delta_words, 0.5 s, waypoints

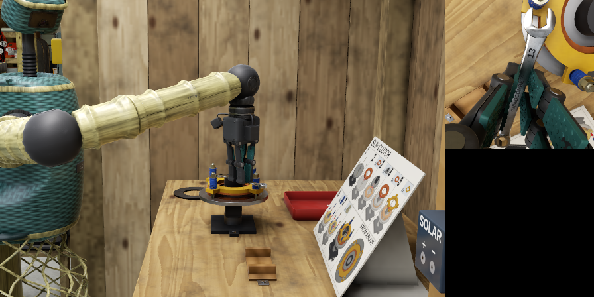R 48 336 1401, 0 100 0, 75 0 66, 13. Base. Camera 512, 0 19 98, 100 -1 0

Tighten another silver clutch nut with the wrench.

R right 1 up 11 tipaway 0 close 13 B500500500
